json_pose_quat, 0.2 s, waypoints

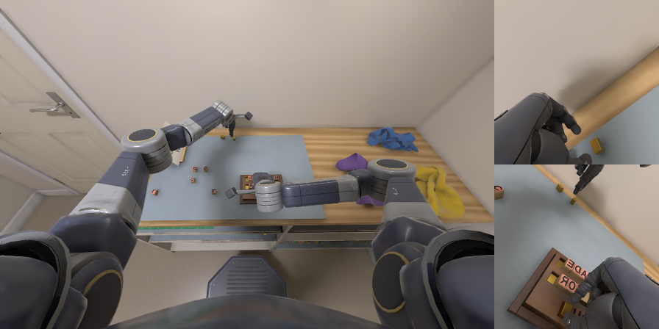R 397 -41 68, 0 0 -100, 100 0 0, 4, tips 15 33 124, 15 61 125, 7 43 71, -10 40 63, -22 40 57. L 735 75 68, 0 0 -100, -100 3 0, 16, tips 15 -25 124, 15 -69 126, 6 -43 73, -10 -40 66, -22 -39 59. Base. Head 0 54. Camera 107 0 663, 58 0 -82, 0 -100 0
{"right": {"position": [0.397, -0.041, 0.068], "rotation": [0.001, 0.705, 0.709, 0.001], "gripper": 0.004, "thumb": [0.015, 0.033, 0.124], "index": [0.015, 0.061, 0.125], "middle": [0.007, 0.043, 0.071], "ring": [-0.010, 0.040, 0.063], "little": [-0.022, 0.040, 0.057]}, "left": {"position": [0.735, 0.075, 0.068], "rotation": [0.001, 0.695, -0.719, 0.000], "gripper": 0.016, "thumb": [0.015, -0.025, 0.124], "index": [0.015, -0.069, 0.126], "middle": [0.006, -0.043, 0.073], "ring": [-0.010, -0.040, 0.066], "little": [-0.022, -0.039, 0.059]}, "base": [0.000, 0.000, 0.000], "head": [-0.001, 0.951]}

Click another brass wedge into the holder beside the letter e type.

{"right": {"position": [0.397, -0.041, 0.075], "thumb": [0.015, 0.034, 0.123], "middle": [0.007, 0.043, 0.074], "ring": [-0.010, 0.040, 0.066], "little": [-0.021, 0.039, 0.059]}, "left": {"rotation": [0.002, 0.694, -0.720, 0.000], "thumb": [0.015, -0.026, 0.124], "index": [0.014, -0.068, 0.125], "middle": [0.006, -0.043, 0.074], "little": [-0.022, -0.039, 0.060]}, "head": [-0.002, 0.950]}
